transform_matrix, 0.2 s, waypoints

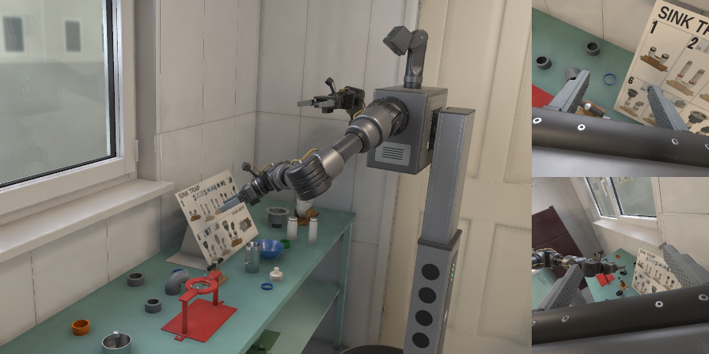R 445 -17 561, 35 94 -7, 93 -35 -9, 110. L 510 471 249, 73 41 -55, 44 -89 -9, 80. Camera -394 1822 779, 47 -84 -25, -87 -50 5
right matrix: 0.111 0.932 0.345 0.445 0.033 -0.351 0.936 -0.017 0.993 -0.093 -0.070 0.561; gripper: 0.110
left matrix: 0.531 0.439 0.725 0.510 0.176 -0.894 0.413 0.471 0.829 -0.092 -0.551 0.249; gripper: 0.080

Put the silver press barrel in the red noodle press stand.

right matrix: 0.112 0.932 0.345 0.446 0.034 -0.350 0.936 -0.016 0.993 -0.093 -0.070 0.561
left matrix: 0.547 0.467 0.694 0.494 0.227 -0.881 0.414 0.450 0.806 -0.069 -0.589 0.210
